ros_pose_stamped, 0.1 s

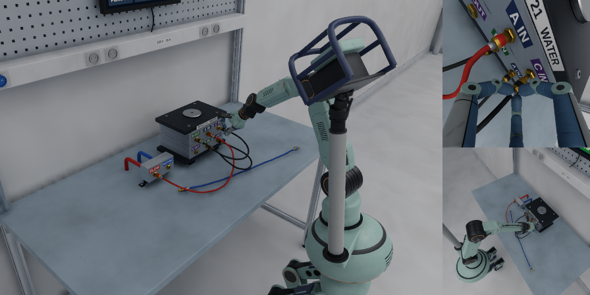R 583 -144 145, 65 -6 -76, 30 -90 32, 10, tips 0 -14 133, 11 6 130, -11 7 132. Base. Camera -280 1257 1009, 46 -73 -51, -83 -55 4
pose: {position: {x: 0.5827, y: -0.1441, z: 0.1453}, orientation: {x: 0.916, y: 0.203, z: 0.330, w: 0.103}}
gripper: {position: 0.0101}
thumb: {thumb_x: 0.0000, thumb_y: -0.0136, thumb_z: 0.1326}
index: {index_x: 0.0110, index_y: 0.0062, index_z: 0.1305}
middle: {middle_x: -0.0109, middle_y: 0.0069, middle_z: 0.1325}
base: {forward: 0.0000, left: 0.0000, turn_left: 0.000}

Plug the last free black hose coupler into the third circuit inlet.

pose: {position: {x: 0.5864, y: -0.1459, z: 0.1433}, orientation: {x: 0.916, y: 0.202, z: 0.331, w: 0.103}}
gripper: {position: 0.0000}
thumb: {thumb_x: 0.0000, thumb_y: -0.0076, thumb_z: 0.1286}
index: {index_x: 0.0111, index_y: 0.0064, index_z: 0.1312}
middle: {middle_x: -0.0049, middle_y: -0.0011, middle_z: 0.1264}
base: {forward: 0.0001, left: 0.0000, turn_left: 0.000}
